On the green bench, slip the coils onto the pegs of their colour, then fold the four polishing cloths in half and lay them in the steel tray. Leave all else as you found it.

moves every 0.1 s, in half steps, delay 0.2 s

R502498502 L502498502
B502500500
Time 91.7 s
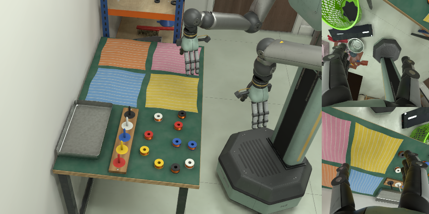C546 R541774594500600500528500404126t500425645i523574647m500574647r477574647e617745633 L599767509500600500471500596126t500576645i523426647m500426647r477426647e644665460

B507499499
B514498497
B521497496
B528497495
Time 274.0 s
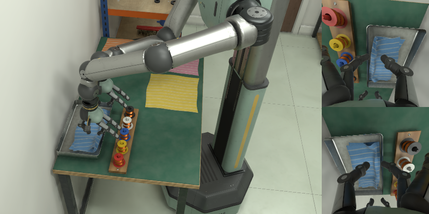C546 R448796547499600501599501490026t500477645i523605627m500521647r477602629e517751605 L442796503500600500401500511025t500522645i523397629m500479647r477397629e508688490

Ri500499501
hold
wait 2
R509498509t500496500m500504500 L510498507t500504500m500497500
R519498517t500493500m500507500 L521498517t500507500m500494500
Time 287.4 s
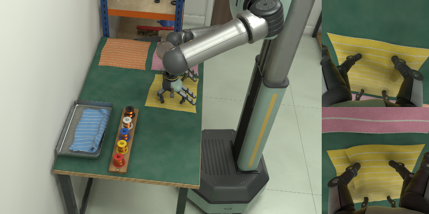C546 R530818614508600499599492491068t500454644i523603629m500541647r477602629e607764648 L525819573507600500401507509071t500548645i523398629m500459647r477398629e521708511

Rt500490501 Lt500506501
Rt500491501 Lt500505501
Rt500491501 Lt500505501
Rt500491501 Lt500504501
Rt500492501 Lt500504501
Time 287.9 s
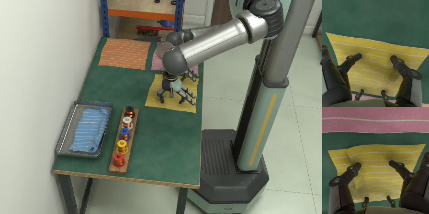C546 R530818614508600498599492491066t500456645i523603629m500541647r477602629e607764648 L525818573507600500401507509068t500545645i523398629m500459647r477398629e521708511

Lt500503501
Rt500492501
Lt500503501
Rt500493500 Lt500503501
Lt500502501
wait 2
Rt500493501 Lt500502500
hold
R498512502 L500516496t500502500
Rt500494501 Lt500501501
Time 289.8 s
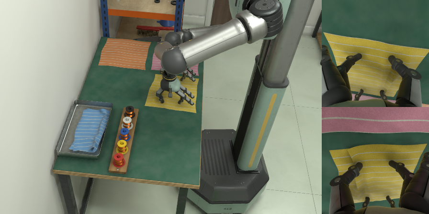C546 R529818614508600498599491491063t500459645i523603629m500541647r477602629e607764648 L524819573508600500401508509064t500541644i523398629m500459647r477398629e521708511

R498510502 L500512498
Rt500490501 Lt500505501
Lt500506501
Rt500489500
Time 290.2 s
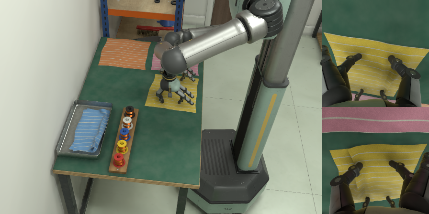C546 R529818614509600498599491491063t500460645i523603629m500541647r477602629e606764647 L523818573508600500401508509063t500541645i523398629m500459647r477398629e521708511

hold
Lt500507501
R502510502 L506514496
R508510499t500489501 L510512495
R512510499t500489501 L514512495t500507500
R512510499 L516512495
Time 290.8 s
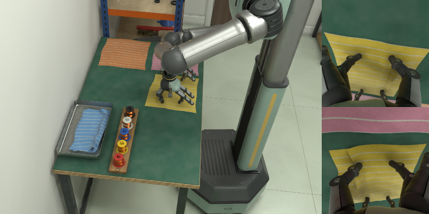C546 R529818614509600498599491491066t500457644i523603629m500541647r477602629e607764648 L524818573508600500401508509066t500543645i523398629m500459647r477398629e521708511

R514510501t500493501 L516512495t500503500
R516510501 L516512495
R516510501t500498500 L518512495t500497501
R516510499t500501500 L520510495t500495501
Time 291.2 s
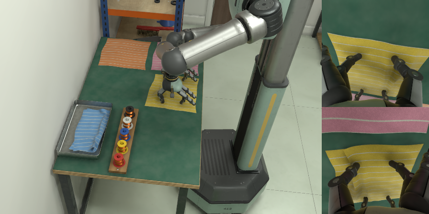C546 R531818614508600498599492491073t500450645i523603629m500541647r477602629e609764649 L526819572508600500401508509073t500550645i523398629m500459647r477398629e521709510

R516510499t500505500 L522510495t500492501
R518510499t500508501 L522510495t500489501
R522510499t500511501 L526510494t500485501
R524508498t500515501 L526510494t500483501
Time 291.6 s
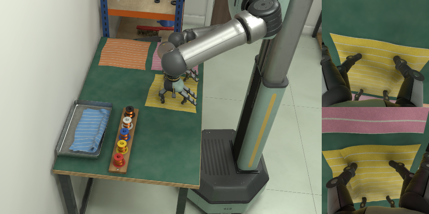C546 R533818614508600498599492491077t500445644i523603629m500541647r477602629e611764650 L528819572507600500401507509077t500554645i523398629m500459647r477398629e521709509

R524508500t500518501 L526510496t500481501
R522508501t500519501 L528510496t500479500
R520510501t500519500 L528510496t500479499
R520510501t500519499 L524510494t500479499
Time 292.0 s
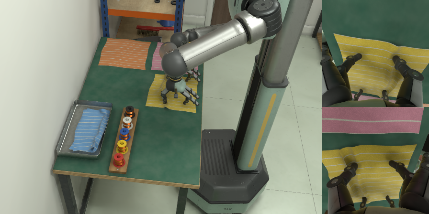C546 R536818614508600498599492491074t500449645i523603629m500541647r477602629e613763651 L531819572507600500401507509073t500550645i523398629m500459647r477398629e522710509

Rt500519499 Lt500481499
Rt500518499 Lt500483499
Rt500516499
L514510497
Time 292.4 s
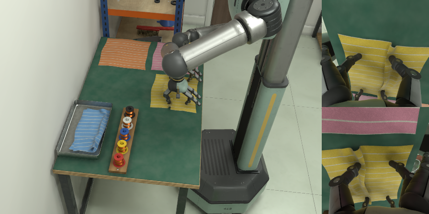C546 R537818614508600498599492491066t500457645i523603629m500541647r477602629e614763651 L532819572508600500401508509064t500541645i523398629m500459647r477398629e522710509

Lt500488499
Lt500489499
Rt500510499 Lt500490499
Rt500509499
Rt500508500 Lt500491499
R508508501t500503500m500497500 L512510497t500493500m500503500
R504508502502500496500t500501500m500493500 L508510497500500496500t500492500m500507500
R500510502502500498500t500501500m500490500 L504510498t500489500m500510500
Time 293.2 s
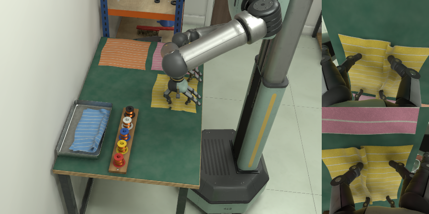C546 R537818613508600498599491491062t500461645i523603629m500541647r477602629e614763651 L532819572508600500401508509062t500539645i523398629m500459647r477398629e522710509

R498510502m500488500 L500510498500500496500t500488500m500512500
R496510502502500500500t500499501m500488500 L498510500498500498500t500488500m500512500
R494508502t500507500i500498501m500491498r500499501 L498510500498500498500t500489500m500505500
R494508502500500500500t500500501i500500501m500499500r500501500 L498508500500500498500t500495500m500505500
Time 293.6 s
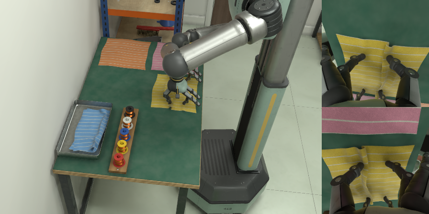C546 R536819614507600500599493491046t500464644i523603629m500528647r477602629e613763653 L531819572506600500401506509044t500534645i523398629m500472647r477398629e522710509

R492508503500500500500t500502501m500499500 L498508498500500498500t500495500
R494508502t500503501m500499501 L498508500500500498500t500495500
R494508502502500500500t500503501 L496508500500500500500t500495500
R494508502502500502500t500503501 L494508500t500491498i500502502m500515495r500502502
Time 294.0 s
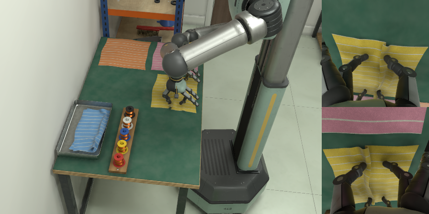C546 R535819614505600500599495491036t500471644i523602629m500524646r477602630e612764653 L529819572504600500401504509034t500528645i523398629m500477647r477398629e522710509

R494508504t500500501m500498500r500501499 L494508500498500500500t500483494i500506505m500529488r500506505
R494506504500500500500t500508498i500497503m500483494r500499500 L498506500t500500501i500499500m500497501r500499500
R498506502t500515495i500494505m500470487r500496503 Lm500487504
Rt500515495i500494505m500472487r500494505 L502502500500500500500t500508504m500480506
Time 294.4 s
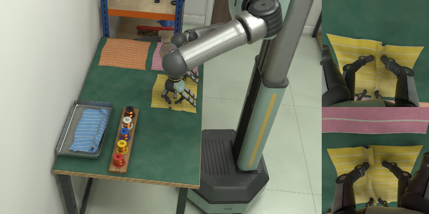C546 R533819614504600500600496491029t500477643i523602629m500523647r477601631e611764655 L527820572503600499400503509006t500519642i523401632m500495640r477401632e522710510

R504504502t500494503i500503498m500514505r500504496 Lt500509504m500492502
Rt500489505m500524509r500505496 Lm500495501
Rt500487505m500526508 Lt500511503m500496501
Rt500487504m500510502r500504497 Lt500511503
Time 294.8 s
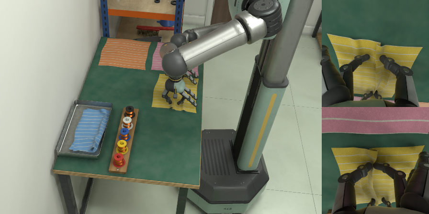C546 R533819614503600500600497491014t500483642i523601631m500515645r477596635e610764655 L528819572503600500400503509023t500520644i523398629m500478646r477398629e522710510

Rt500486504m500505501r500504496 Lt500512503
Rt500485504r500504496 Lt500512503
Rt500484504 Lt500513503
Rt500493503m500500501 Lt500505502m500501500
R498506502500500500500t500500502m500495500 L498506500t500499501m500505500
R498508502500500502500t500502502 L498506500500500502500t500498501
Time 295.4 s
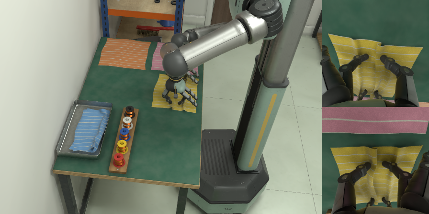C546 R533819614504600501600496491025t500481643i523602629m500524647r477599633e610764655 L528819572503600500400503509026t500521644i523398629m500477647r477398629e522710510

R500508502t500502501m500494499 Lt500497501
R502510502500500502500t500503501m500498499 L498508500500500502500t500497501m500501500
Rt500504501 Lt500496501
R504510502m500499500 Lt500496500
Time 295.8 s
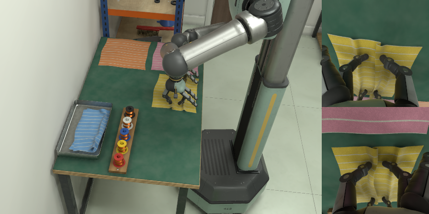C546 R533819614502600500600498491024t500483644i523602629m500525647r477599633e610764656 L528819572502600500400502509025t500518645i523398629m500475647r477398629e522710509

Rt500501500i500499500m500494499r500503497 L502508500t500495500m500502499
Rt500504498i500496504m500489497r500501499 Lt500495500m500502499
Rt500506497i500494505m500485496r500497502 Lm500501499
Rt500507498i500494505r500495504 Lt500495500
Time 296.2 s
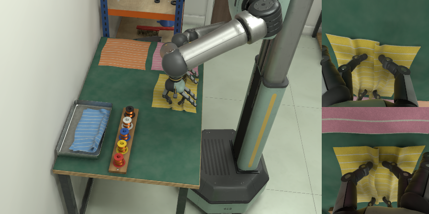C546 R533819614501600500600499491017t500485644i523601630m500520646r477598633e610764657 L527819572501600500400501509023t500515645i523398629m500474647r477398629e522710509

Rt500507498i500494505r500495504
Rt500507498i500494505m500497499r500497502 Lt500495500
Rt500507498i500493505m500497499r500498501
Rt500507498i500494504r500498501 Lt500495500
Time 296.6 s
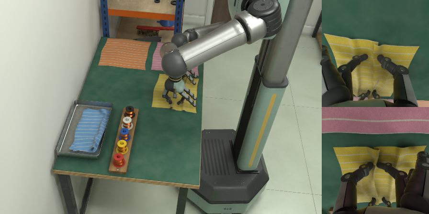C546 R532819614501600500600499491006t500487644i523595635m500510643r477592638e610764657 L526819572500600500400500509021t500513645i523398629m500474646r477398629e522710509

Rr500497502 Lt500494500
Rt500507499i500496502r500495503 Lm500499500
Ri500496502m500498500 Lt500493499
Ri500496502 Lt500492499
Rt500507498i500495502m500497500r500498501
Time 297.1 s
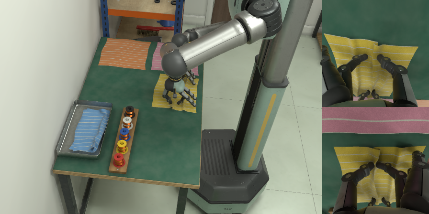C546 R533819614501600500600499491002t500489643i523587641m500509643r477586641e610764657 L526819572500600500400500509020t500512646i523398629m500474646r477398629e522709509

Ri500495502r500498501 Lt500492498
Rt500507498i500495502m500497499r500498501 Lt500491498
Rt500508498i500496502r500498501 Lt500494498m500502500
Rm500497499r500498501 Lt500491496i500503502m500507499r500502502
Rr500498501 Lt500488494i500506505m500512497r500506505
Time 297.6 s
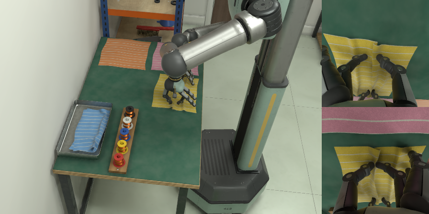C546 R532819614501600500600499491000t500489644i523580644m500507643r477584643e610764657 L526819572500600500400500509019t500511647i523398629m500473646r477398629e522709509

Rm500496499r500498501 Lt500488495i500506505m500511497
Rt500508497 Lt500490496i500506505r500506505
Lt500493498i500506505m500504499r500506505
Rr500499500 Li500507505r500507505
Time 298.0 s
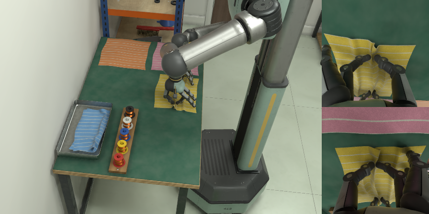C546 R532819614501600500600499491000t500490644i523578645m500508644r477581644e610764657 L527820572501600500400501509001t500503643i523403634m500484644r477403634e522710509

Lt500494498i500507504m500504499r500507505
Rt500509497m500495498r500499500 Lt500493498i500507504m500505499r500506504
Rt500512495i500501500m500490495r500498501 Lt500490496i500507504m500511497r500505503
Rt500513495m500489495 L506502498t500489495i500507504m500512496
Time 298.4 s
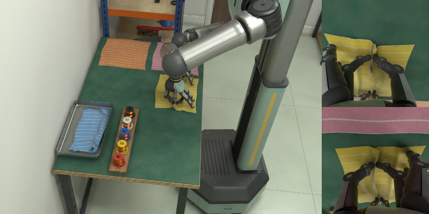C546 R532819614501600500600499491000t500490644i523577645m500508644r477580644e610764657 L527820572501600500400501509001t500502643i523410639m500483644r477409639e522710509

L508500497t500489495i500507504m500513496r500503502
Ri500499500 Li500506503m500513495r500503502
Lt500488494
Lm500514495r500501500
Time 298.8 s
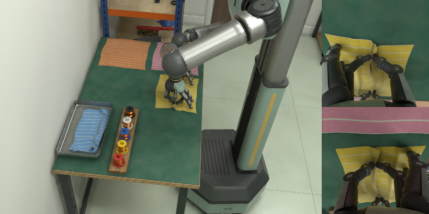C546 R532819614501600500600499491000t500490644i523579645m500507643r477578645e610764657 L527819572501600500400501509000t500501644i523419644m500483645r477414642e522710509

hold
hold
Lr500502501
Lr500504502
hold
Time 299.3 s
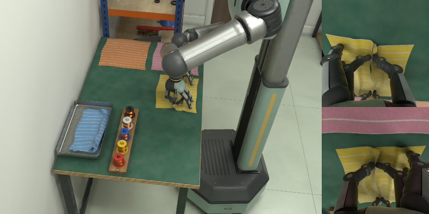C546 R532819614501600500600499491000t500490644i523577645m500507644r477578645e610764657 L527819572501600500400501509000t500501644i523422645m500483645r477416643e522710509

hold
R508500501 L502492500r500502501
R508492501 L502484500500500502500
R506484500500500500500m500488495 L500480500
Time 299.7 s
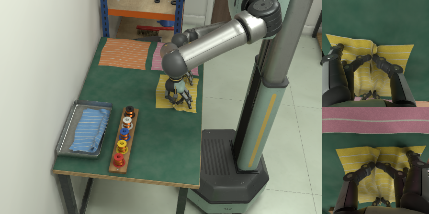C546 R533819614501600501600499491000t500491644i523577645m500508644r477578645e611764657 L528819572502600500400502509000t500501644i523422645m500483645r477420644e522710509

R502478500500500502500t500512495 L502478500500500502500
R500476500 L502478502500500502500
R502478500500500502500t500513494 L500476502500500502500
R502478500m500487494 L500478500500500502500e494482500
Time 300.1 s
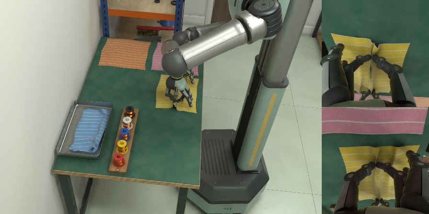C546 R533815614501600501600499491000t500492645i523577645m500508644r477578645e612764656 L528814572500600500400500509000t500501644i523422645m500483645r477421645e521707508

R502478500500500502500 L502478500500500502500
R500480500500500502500 L502480502
R502482500500500502500 L502482502500500502500
hold
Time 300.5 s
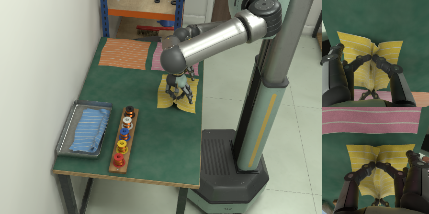C546 R533810614499600501600501491000t500492645i523577645m500508644r477578645e612763655 L528810572499600500400499509000t500501644i523422645m500483645r477421645e520704508

L502496500
hold
R500498502
hold
hold
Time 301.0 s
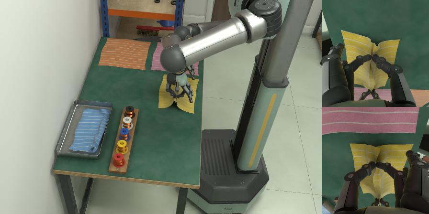C546 R533809614499600501600501491000t500492645i523577645m500508644r477578645e612763655 L528808572498600500400498509000t500501644i523422645m500483645r477421645e520703508

R502500500
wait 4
R504502500t500512494
R508504499t500503497i500507497m500495497r500506497
R508506499t500487500i500516491m500511501r500514492
R506506502t500476500i500516491m500522502r500522486
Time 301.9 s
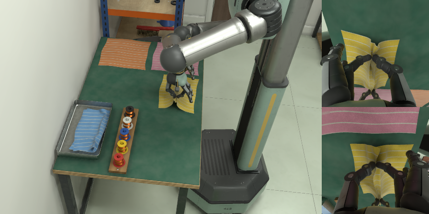C546 R534809614499600501600501491000t500492645i523578645m500508644r477578645e612763656 L528808572498600500400498509000t500501644i523422645m500483645r477421645e520703508

R508506501t500475501i500513491m500523503r500518487
R508506499i500512490r500512491
R506508500t500491500i500509493
R506510500m500502500
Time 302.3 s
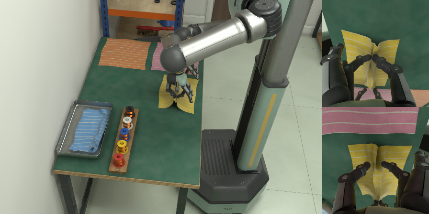C546 R535811614499600501600501491033t500475645i523594636m500525646r477598633e613763657 L528808572498600500400498509000t500501644i523422645m500483645r477421645e520703508

R504510500t500499500
R504510500
R504510500500500498500
R504510500
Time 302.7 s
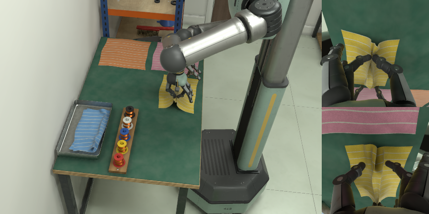C546 R536813614499600501600501491048t500466645i523603629m500532647r477601630e613763658 L528808572498600500400498509000t500501644i523422645m500483645r477421645e520703508

R504510500
R504510502
R504510502
R504510500
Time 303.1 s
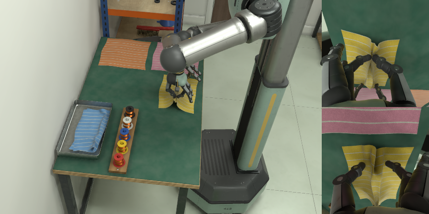C546 R536816614500600501600500491048t500466645i523603629m500532647r477602630e613763659 L528809572498600500400498509000t500501644i523422645m500483645r477421645e520703508

R504510500500500498500
R502508500
R502504500
hold
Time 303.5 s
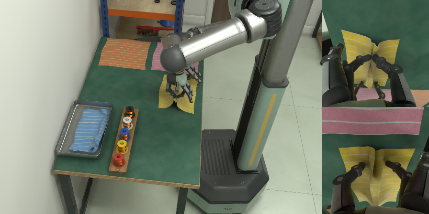C546 R537818614501600501600499491048t500466645i523603629m500532647r477602630e613763659 L528808572498600500400498509000t500501644i523422645m500483645r477421645e520703508

hold
R504500500t500504500m500497500
R506500500t500505500m500495500
R506498500t500505500
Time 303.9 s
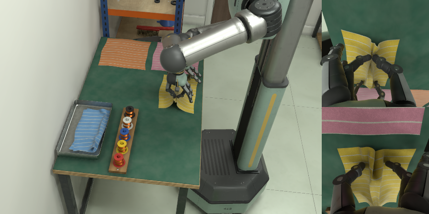C546 R537819614501600501600499491048t500466645i523603629m500532647r477602630e613763659 L528808572498600500400498509000t500501644i523422645m500483645r477421645e520703508

R506498500t500505500m500495500
Rt500505500m500495500
Rt500505500m500495500
Rt500505500m500495500
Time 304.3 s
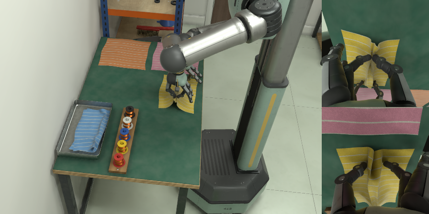C546 R538819614501600501600499491037t500472645i523603629m500526646r477602630e614763659 L528809572498600500400498509000t500501644i523422645m500483645r477421645e520703508

Rt500505500m500495500
Rt500505500m500495500
Rt500505500m500495500
Rt500505500m500495500
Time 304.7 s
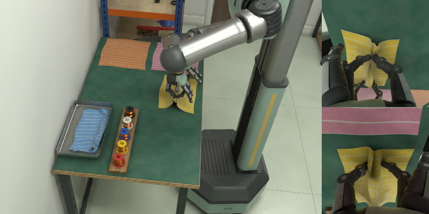C546 R538819614501600501600499491024t500478645i523603629m500520647r477602630e614763659 L528809572498600500400498509000t500501644i523422645m500483645r477421645e520703508

Rt500505500m500495500
Rt500505500m500495500
Rt500505500m500495500
Rt500505500m500495500
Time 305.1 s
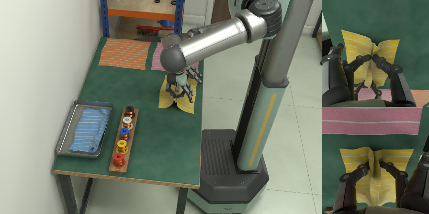C546 R538819614501600501600499491013t500483645i523603629m500514647r477602630e614763659 L528809572498600500400498509000t500501644i523422645m500483645r477421645e520703508

Rt500505500m500495500
Rt500505500m500495500
Rt500505500m500495500
Rt500505500m500494500
